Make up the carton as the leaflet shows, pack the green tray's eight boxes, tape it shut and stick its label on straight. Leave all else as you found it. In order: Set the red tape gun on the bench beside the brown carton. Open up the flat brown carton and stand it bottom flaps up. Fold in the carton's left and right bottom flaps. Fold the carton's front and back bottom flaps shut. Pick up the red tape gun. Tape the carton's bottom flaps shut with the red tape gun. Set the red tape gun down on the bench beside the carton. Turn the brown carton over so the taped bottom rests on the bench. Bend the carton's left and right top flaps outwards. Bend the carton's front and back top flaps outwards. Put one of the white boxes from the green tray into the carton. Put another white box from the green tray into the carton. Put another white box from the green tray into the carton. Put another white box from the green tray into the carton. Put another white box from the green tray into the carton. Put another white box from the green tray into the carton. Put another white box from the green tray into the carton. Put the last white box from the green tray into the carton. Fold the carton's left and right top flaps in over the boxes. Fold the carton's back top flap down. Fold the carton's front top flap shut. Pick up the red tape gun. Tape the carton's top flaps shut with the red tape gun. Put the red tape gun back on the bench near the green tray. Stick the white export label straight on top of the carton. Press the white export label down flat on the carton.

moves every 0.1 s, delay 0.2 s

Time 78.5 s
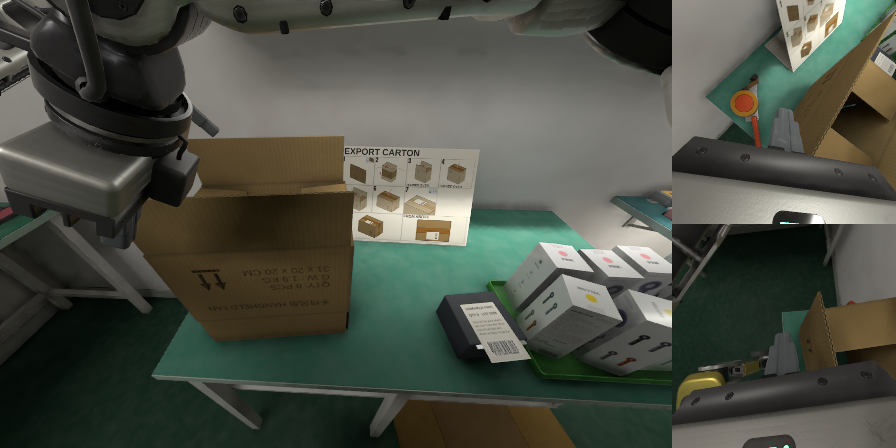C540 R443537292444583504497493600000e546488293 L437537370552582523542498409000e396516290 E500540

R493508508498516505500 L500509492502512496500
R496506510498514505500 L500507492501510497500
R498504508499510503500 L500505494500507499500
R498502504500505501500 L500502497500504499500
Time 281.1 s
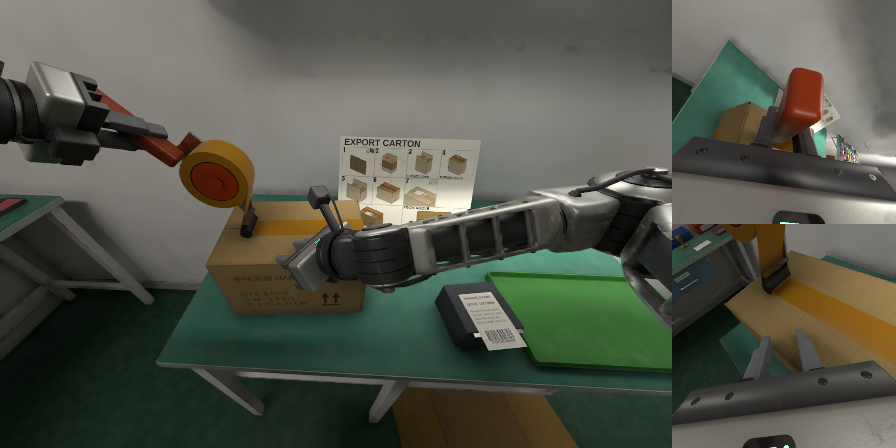C542 R475578321436557551561499579033e582538301 L425533343541550576576435502022e368525243 E500542

L473504502500499498500
L475504502500500498500
L476504502500500498500
L476504502
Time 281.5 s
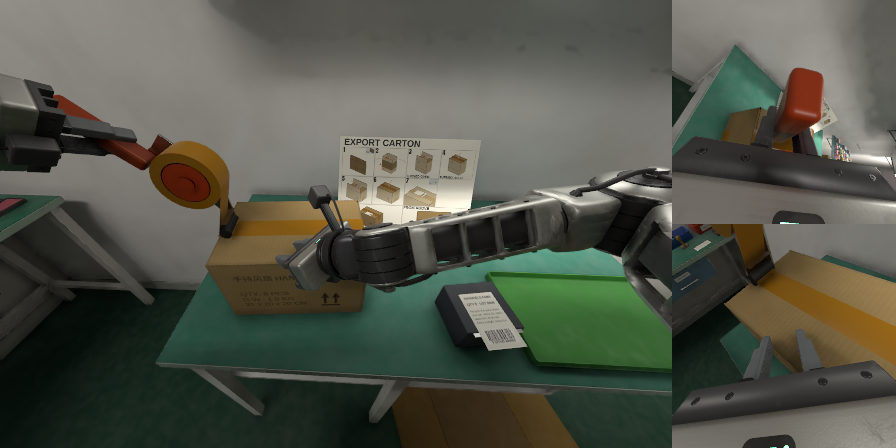C542 R475578321435557550561500579033e582538301 L412535343543548576573432502022e367530237 E500542

L478505502500500498500e501508495
L483511502501500494500e501511493
L488519502501499493500e501511492
L497516501500499493500
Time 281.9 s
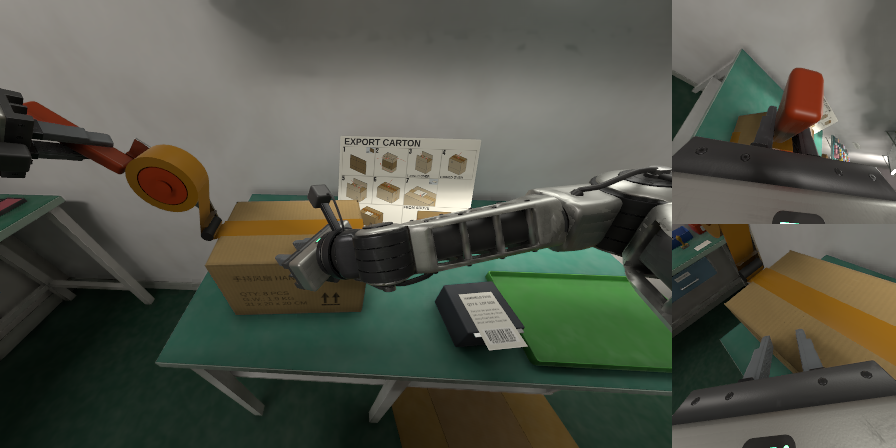C542 R475578321435557550561500579033e582538301 L402537343545547576571430501022e367532234 E500542

L506510501500500493500
L506510502500500495500
L502514502499500495500
R502512506498502498497 L500516501499500494500
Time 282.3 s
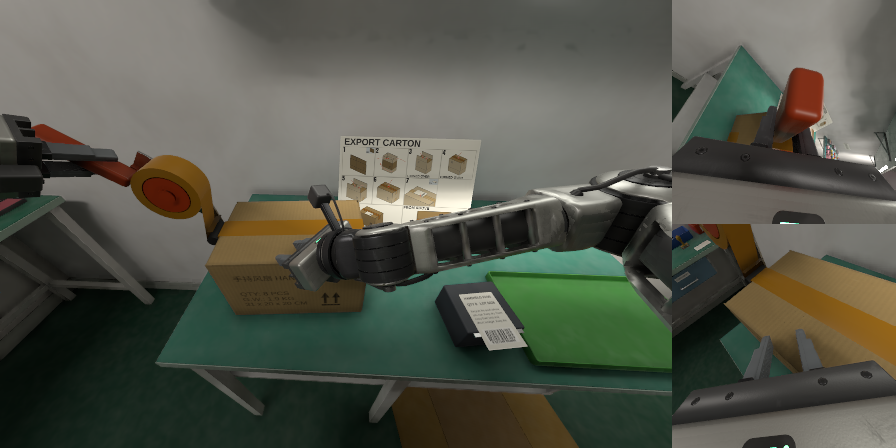C542 R476578321436557550561500579033e582538301 L401543343547543577566425501022e367536231 E500542

L500517501500500493500
L500517501
R501512505498502498497 L500516501500500494500e500498497
L500515501500500494500
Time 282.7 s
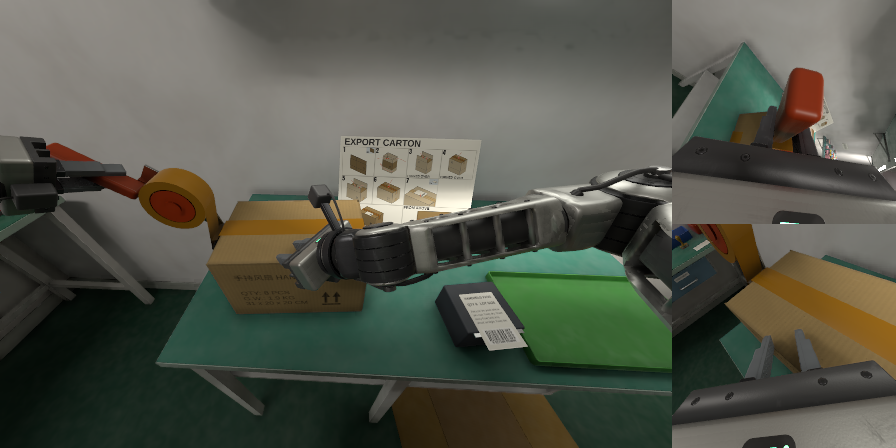C542 R476578321436557551561499579031e582538300 L400551343548542577564423501022e368537230 E500542

R502512505498502498497 L500513501
L500509501499500495500
R502512506498502498497 L501505501
hold
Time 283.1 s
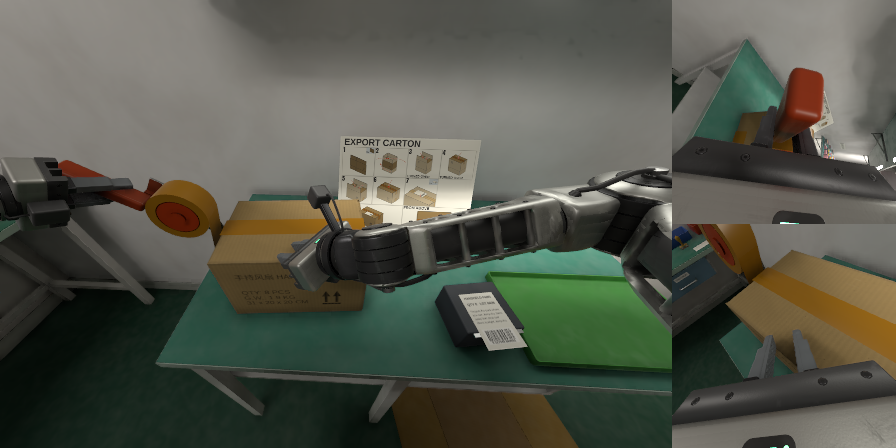C542 R475578321436557551562499579025e582538301 L399557343550540577562421501022e368537229 E500542

L502499501500501497500
L502499501
hold
L504498501500500498500
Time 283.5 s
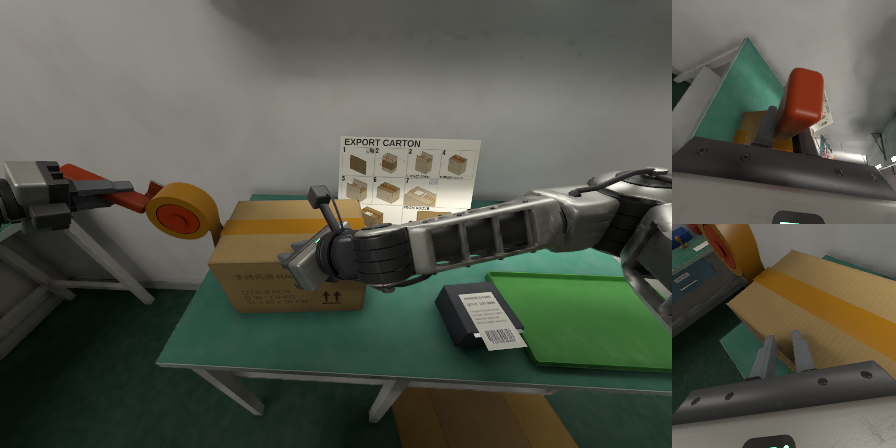C542 R475578321436557551562500579023e582538301 L399558343550540577561421501022e368537229 E500542

L511494502499500504500
L519488502499500509500
L522485502499500511500
L523485502500500512500
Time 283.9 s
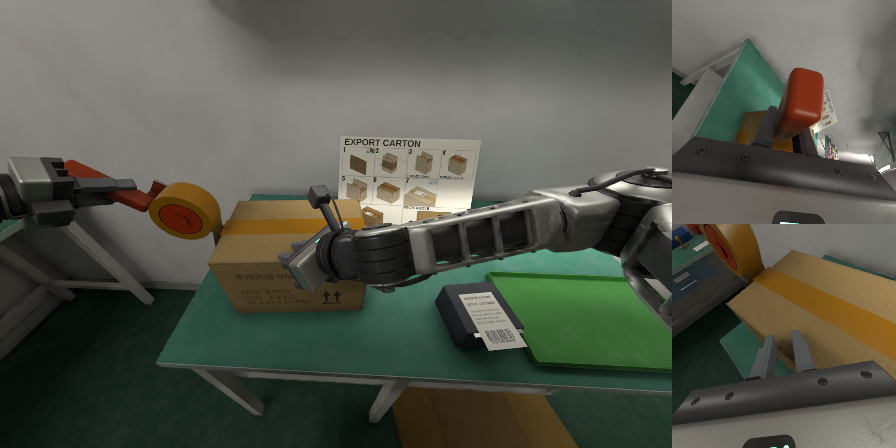C542 R475578321436557551562500579023e582538301 L402556343547544576566425502022e367536230 E500542

L522485502500501512500
L520486502499501511500
R502512506498502498497 L514492502500500505500
L505498502500500499500
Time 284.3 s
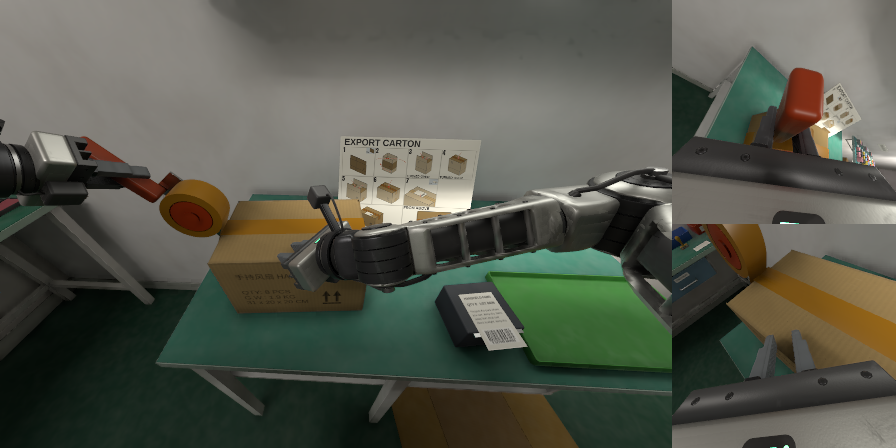C542 R475578321436557551562499579023e582538301 L411550343536554576582443502022e367532234 E500542

L490502502
L479504501
L479503501
L487501501
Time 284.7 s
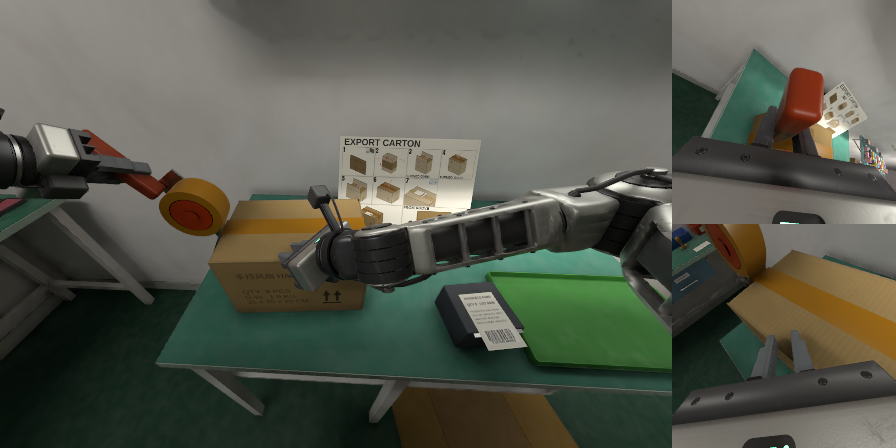C542 R475578321436557551562500579020e582538301 L409549343535555576583445502022e367531235 E500542

L495500502
hold
hold
L500500501
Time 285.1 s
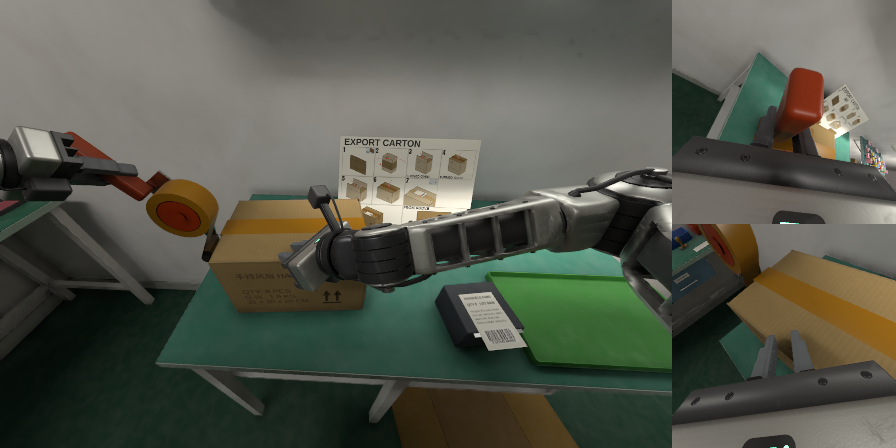C542 R475578321436557551562500579020e582538301 L405549343534555576583445502022e367532233 E500542

R502509505
R502493506 L500500501500500498500
R502476505498500498500e500474502 L499499504500499498500
R502471501501494498500e505469500 L492491517500495498500
R504481496502488496500e511473496 L485484530500491498500e500492511
R509490496501485496500e516477492 L484480534499487497500e502483528
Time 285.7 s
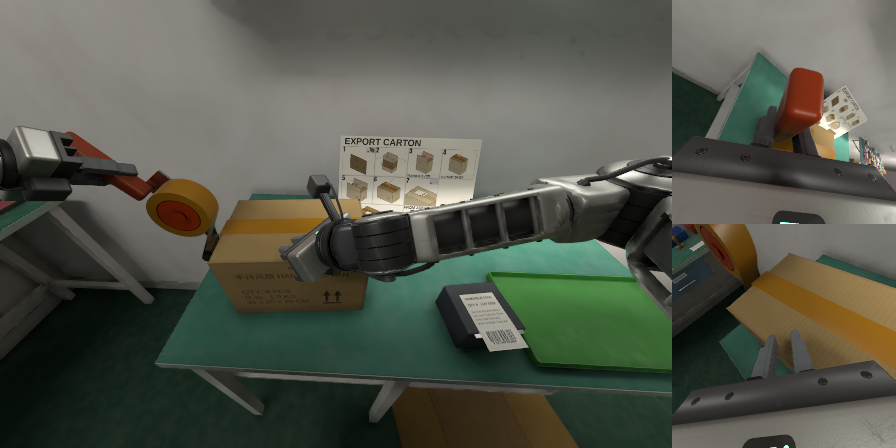C542 R476574322437559550562500578020e582533300 L404549343535555576583444503022e367532233 E500542

R514492497501486498500e520480488 L485478530497486496500
R522493498500488500500e527482483 L491473519496486493500
R530496498499491500500e532485478 L496472509495487490500
R537497501499494502500e536488472 L505468500494491488500
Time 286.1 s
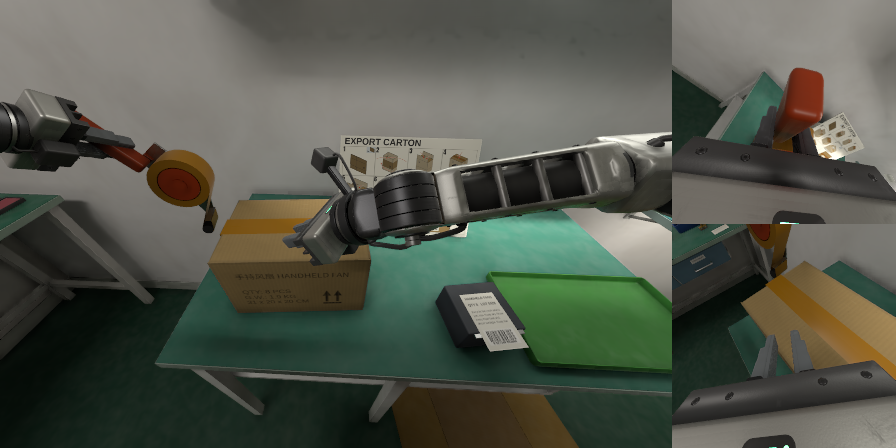C542 R480567320431561539546495589020e589523297 L398542357523555580579442518022e368525244 E500542

R542499503498497503500 L513469491494495487500
R541501504 L519473485494498488500
R536503503499500501500 L520479483495500489500
R524503502 L515487487497500492500
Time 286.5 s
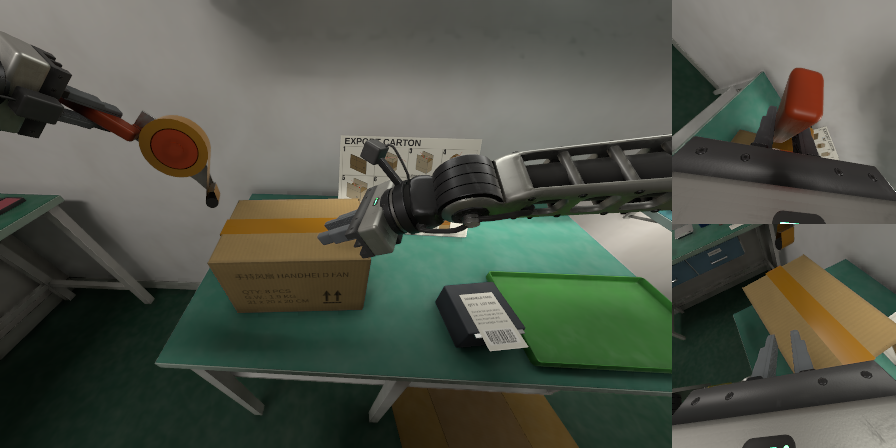C542 R496566321426560530537499593020e604517285 L399529358521560577565433535022e369520249 E500542

R513502501 L508493492499500495500
R505502501500500500500 L503497497
L501498499
L501499500500500499500
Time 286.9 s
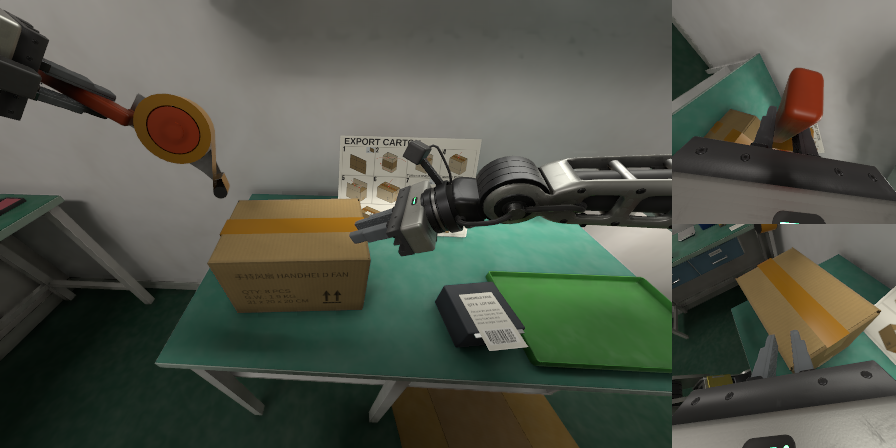C542 R507566322425559530537500593020e612519276 L406522352527562574558428539022e369518249 E500542

hold
hold
B498500495
L500499499 B494500486
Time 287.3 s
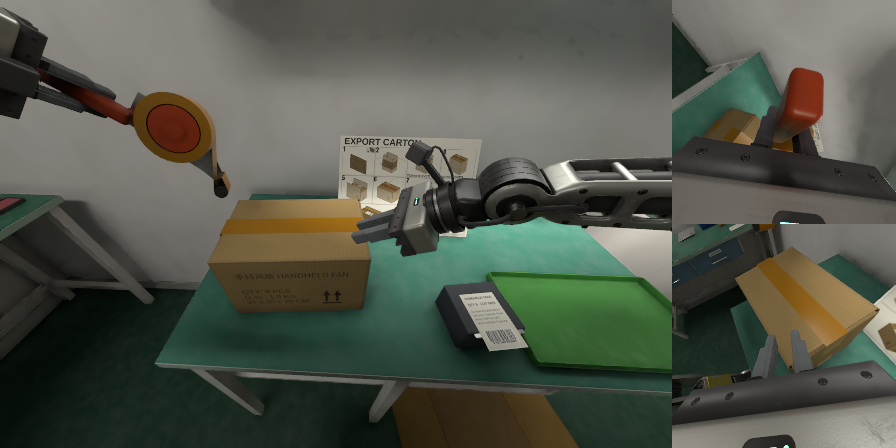C542 R507567322425559530537500593020e612519275 L406522352527562574558428539022e370518250 E500542

B490500476
R502499499 L501498499 B486500466
B482501457
L502498500 B479501449
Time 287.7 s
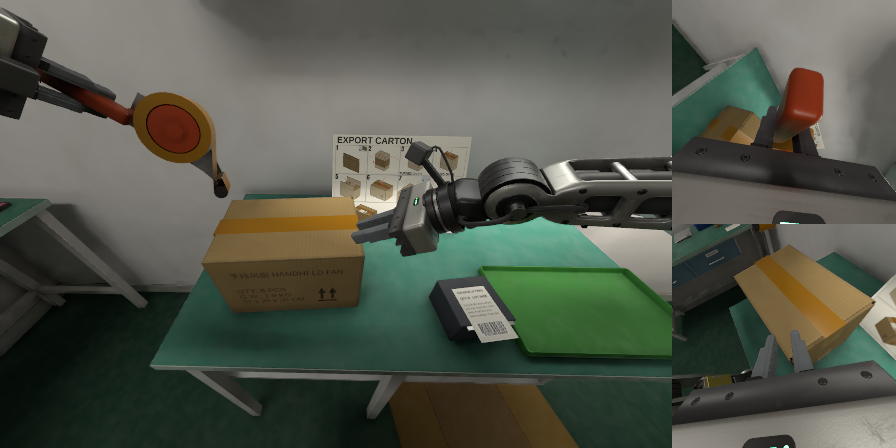C542 R507567322425559530537500593020e613519275 L406522352527562573558428539022e370518249 E500542

B476501442
B474502436
R501500499 B471502430
L500499499 B470502426
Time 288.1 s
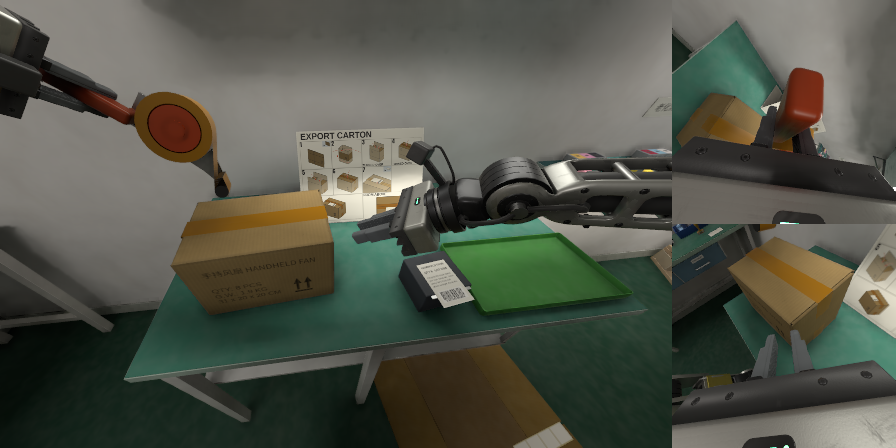C542 R508567322425559530537500593020e613519275 L407522352527562573558428539022e370518250 E500542

B469502424
L501499499501501499500 B468502422
L500499499 B468502421
B468503423
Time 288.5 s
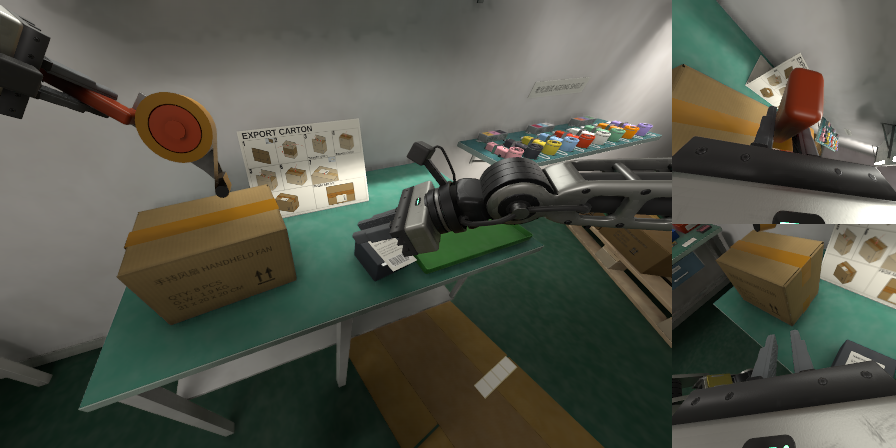C542 R508567322425559530537500593020e613519275 L407522352527562573558428539022e370518250 E500542

B469503425
B471502429
B473501433
B475501439
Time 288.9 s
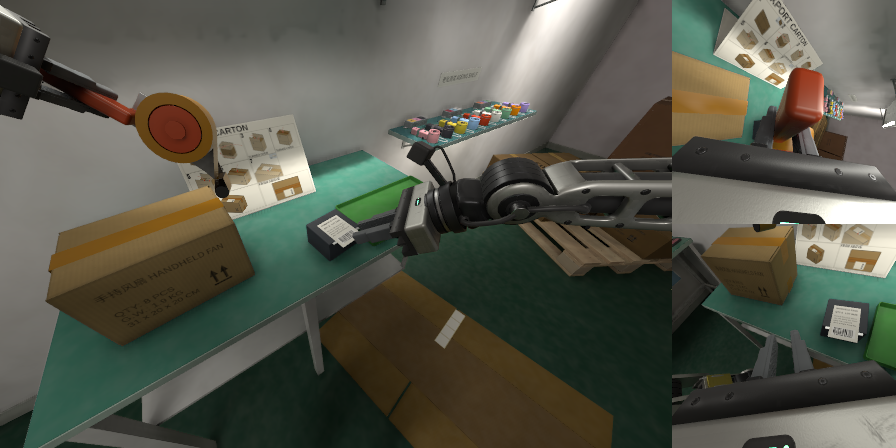C542 R508567322425559530537500593020e613519275 L407522352528562574558428538022e370518250 E500542

B478501446
R499500500 L499499499 B481501454
B485501463
L499499499 B488501472
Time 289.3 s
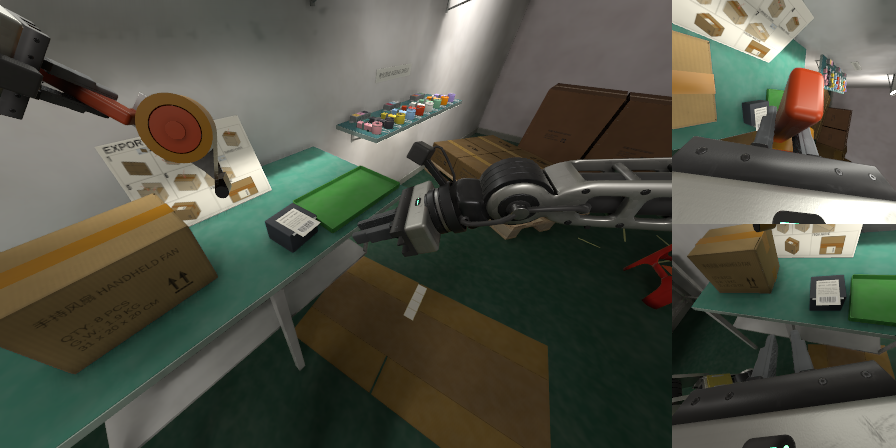C542 R508567322425559530537500593020e613519275 L407522352528562574558428538022e370518250 E500542

B492500481
R499500500 B497500491
L499498500500499498500
L499499500
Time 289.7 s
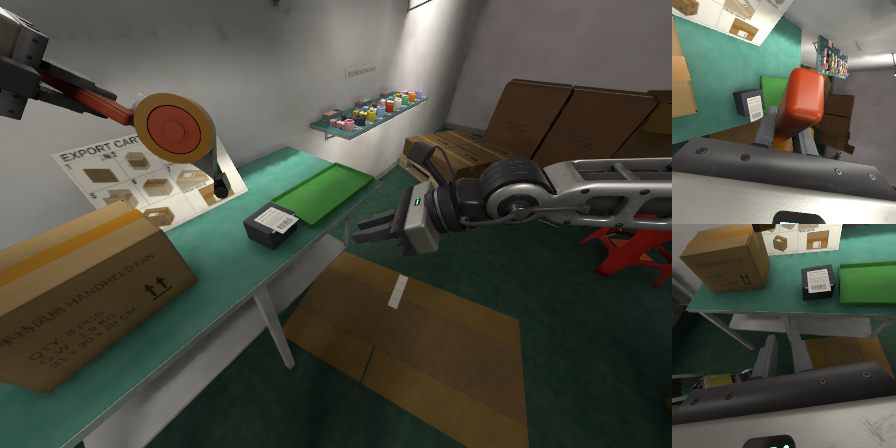C542 R508567322425559530537500593020e613519275 L406522352528562574558428538022e370518250 E500542

hold
hold
hold
L500499500
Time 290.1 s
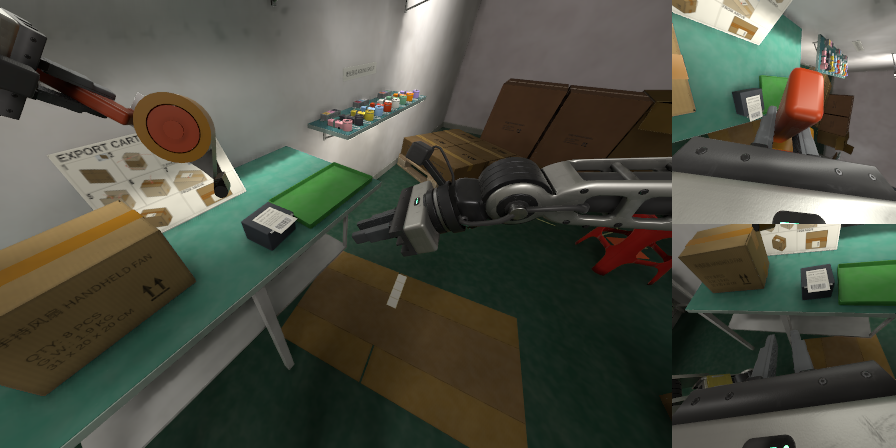C542 R507567322425559530537500593020e613519275 L406522352528562574557428539022e370518249 E500542

hold
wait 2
B503500498
B510500495
B518500490
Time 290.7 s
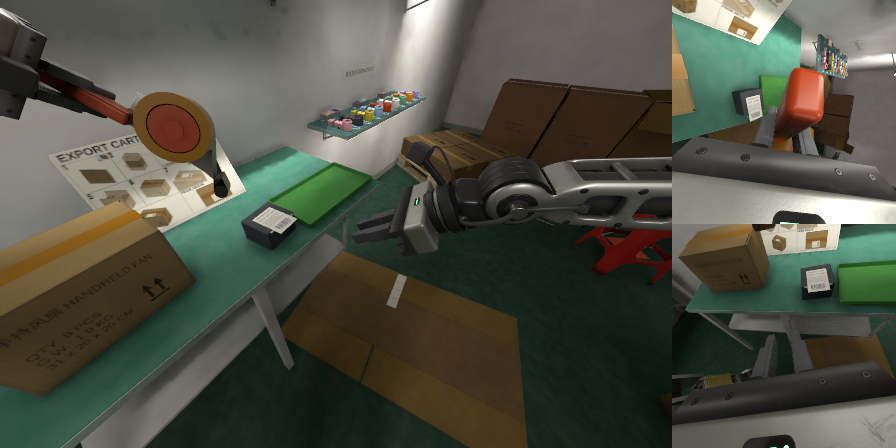C542 R507567322425559530537500593020e613519275 L406522352528562574557428539022e370518249 E500542

B527500484
B535499479
B543499476
B549499472
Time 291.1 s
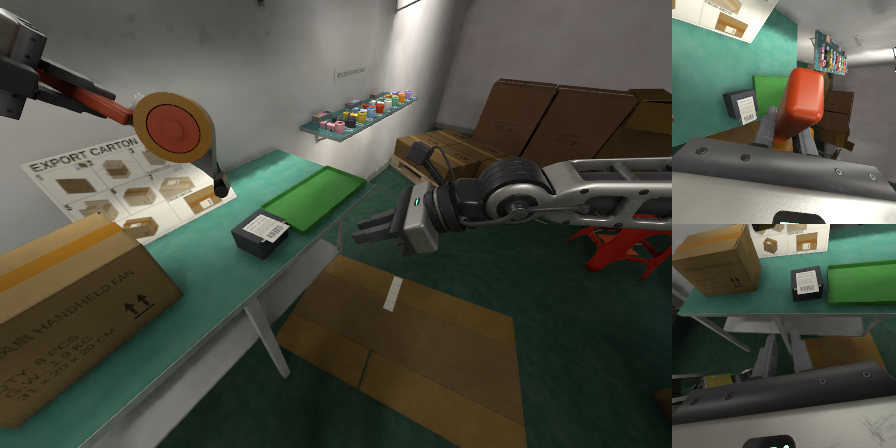C542 R507567322425559530537500593020e612519275 L406522352528562574557428539022e369518247 E500542

B555498468
B559498466
L502499501 B563498464
R501500500 B566498462
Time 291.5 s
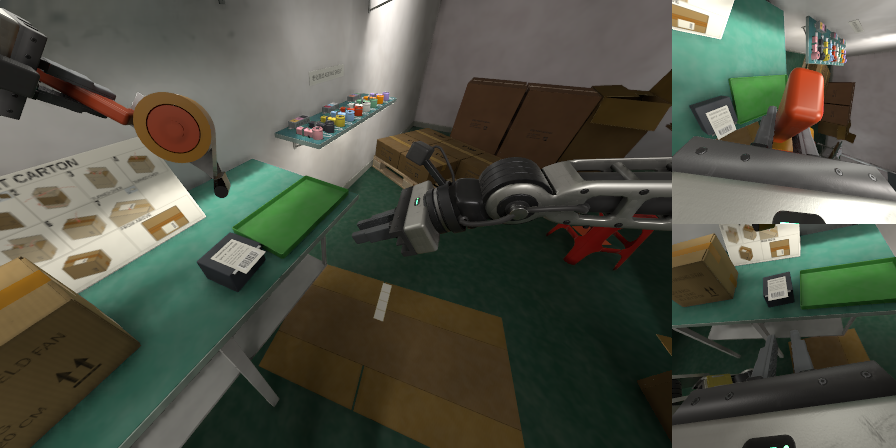C542 R508567322425559530537500593020e612519274 L406522352528562574557428539022e369518244 E500542

B568497461
B568497461
B567498461
B566498461
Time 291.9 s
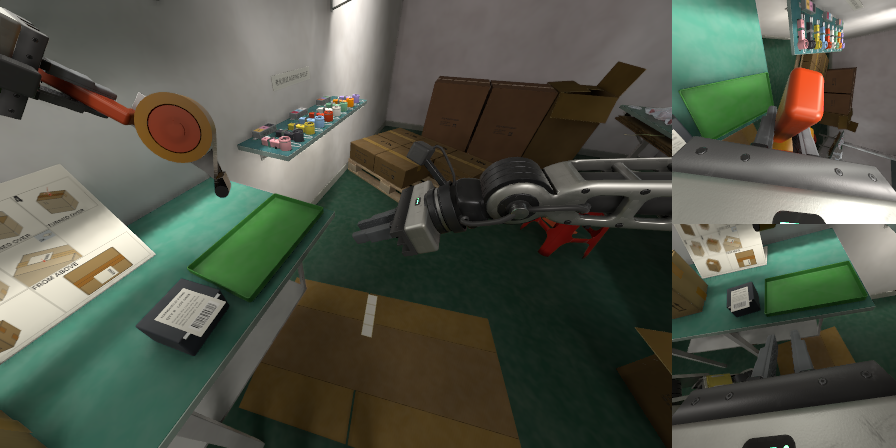C542 R508567322425559530537500593020e612519273 L406522352528562574557428539022e369518244 E500542

B563498463
B559498466
B554498469
B549498472
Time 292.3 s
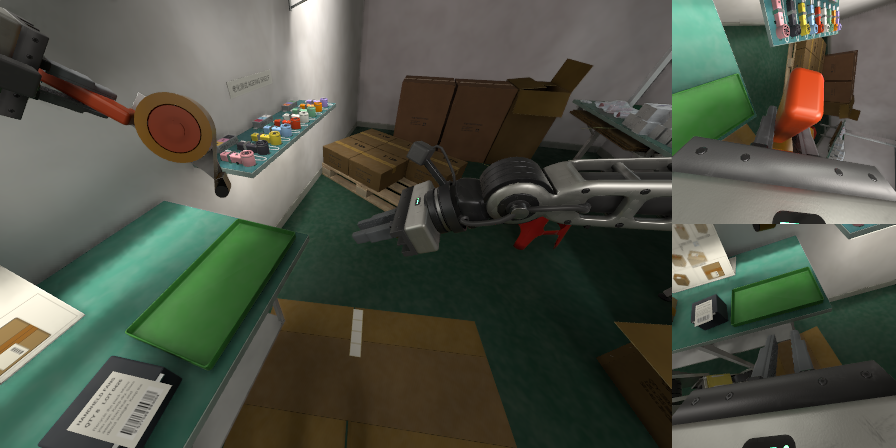C542 R508567322425559530537500593020e612519273 L406523352528562573557428539022e369518244 E500542

L500498498 B542499476
B535500480
B527500484
R499499499 L499498498 B518500489
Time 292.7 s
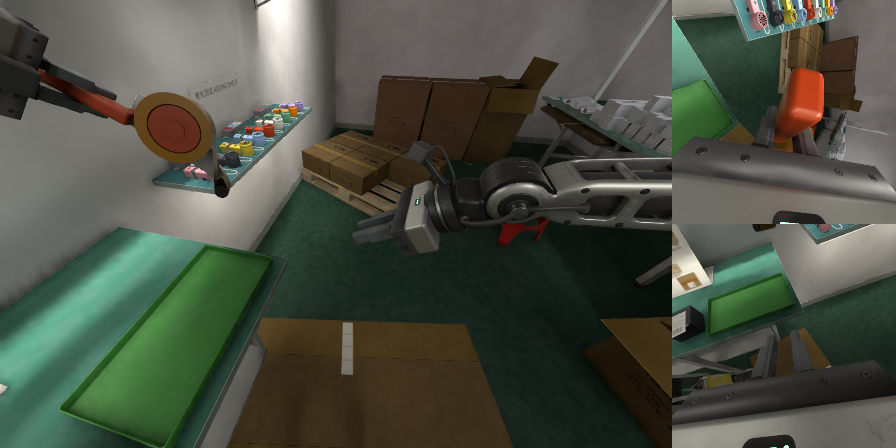C542 R508567322425559530537500593020e612519274 L406523352527562573558428539022e369518246 E500542

B510500494
hold
L500498498
R500500499
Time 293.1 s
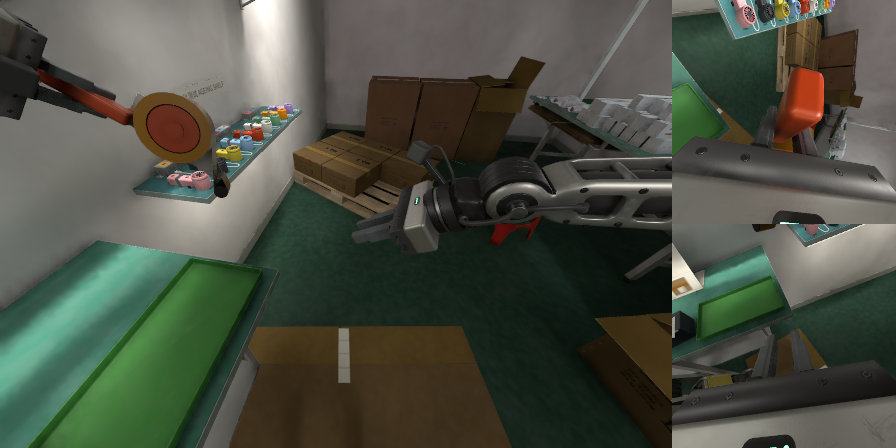C542 R507567322425559530537500593020e613519275 L406522352528562574557428539022e370518249 E500542

hold
hold
hold
hold
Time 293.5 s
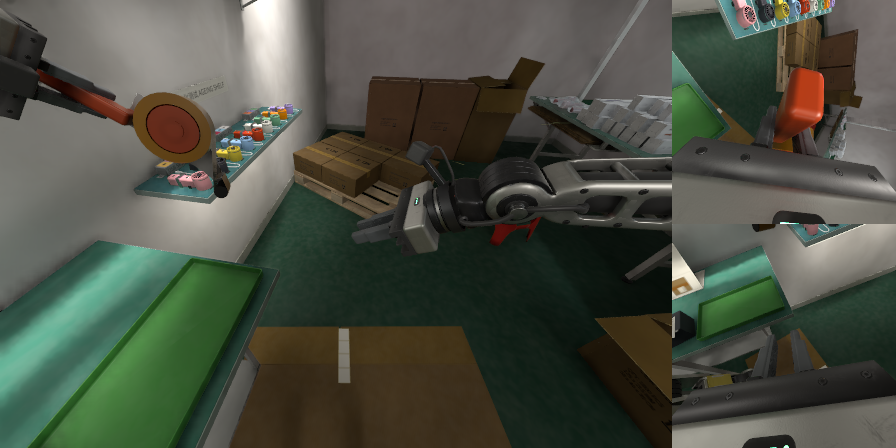C542 R507567322425559530537500593020e613519275 L406522352528562574557428539022e370518249 E500542

B501500496
B503500483
B507500469
L502499501 B508500464
B506500472
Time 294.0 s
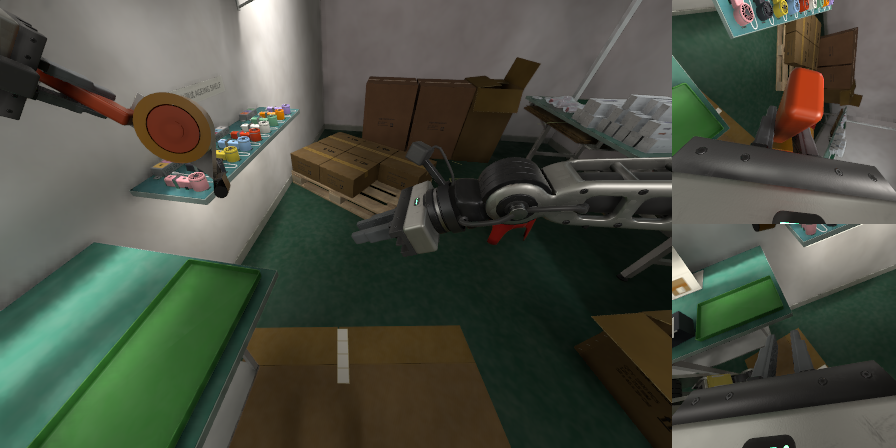C542 R507567322425559530537500593020e613519276 L406522352528562574557428539022e370518250 E500542

hold
L498498497
hold
hold
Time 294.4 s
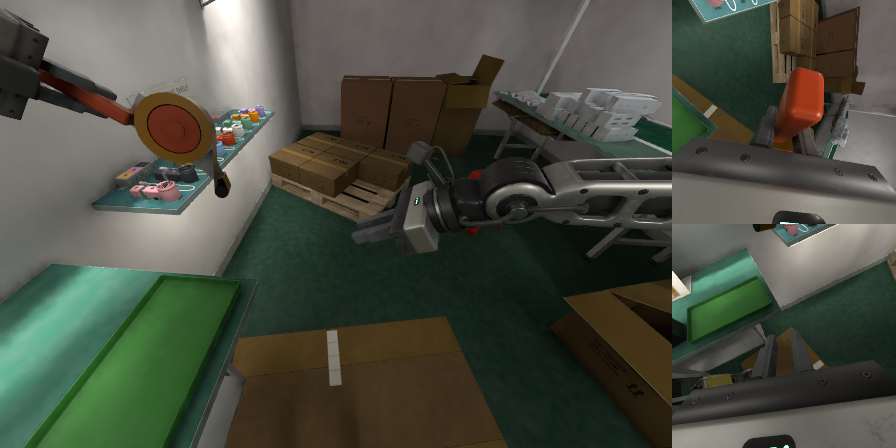C542 R507567322425559530537500593020e612519275 L406522352527562574558428539022e369518249 E500542

hold
L500499499 E504500
E523499
E554497
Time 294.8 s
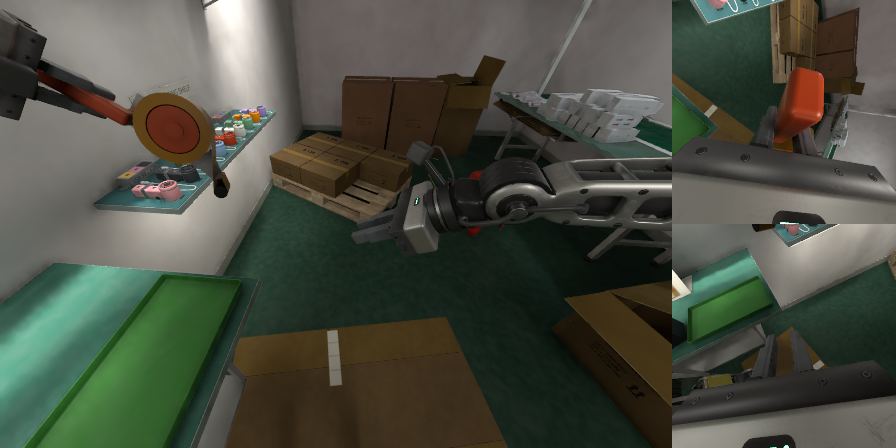C542 R507567322425559530537500593020e613519275 L406522352528562574557428539022e369518249 E500542

E587496
E610495
E618494
E607495
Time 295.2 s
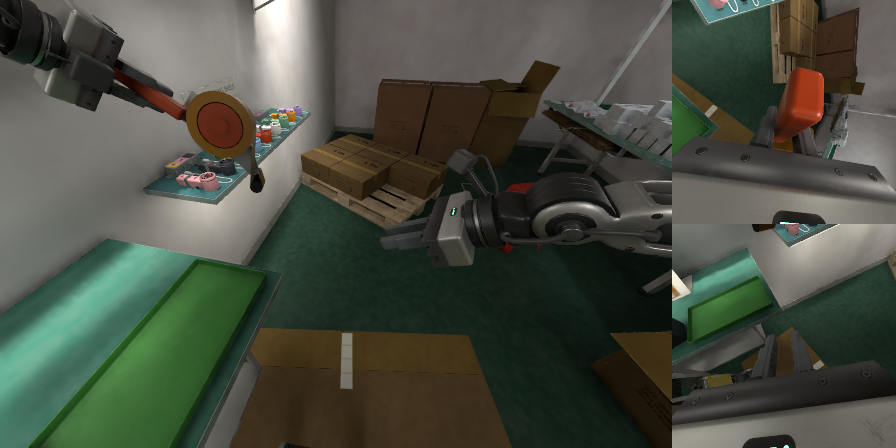C542 R524567318432559544554500584020e619520253 L430523367541562567564428527022e375519273 E511542

E580496
hold
hold
hold
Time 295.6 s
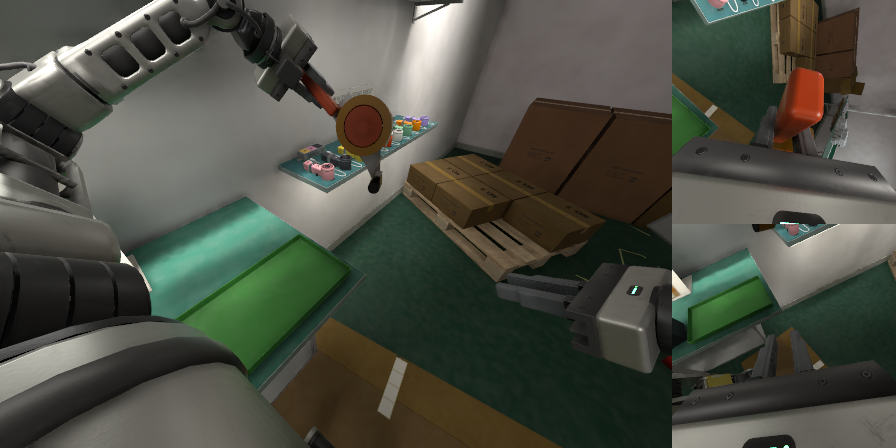C541 R561567296459559570586500550020e616520194 L500523382567562541569428495022e408519323 E538540

hold
hold
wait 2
L491514513495493499500
L482530526490487498500
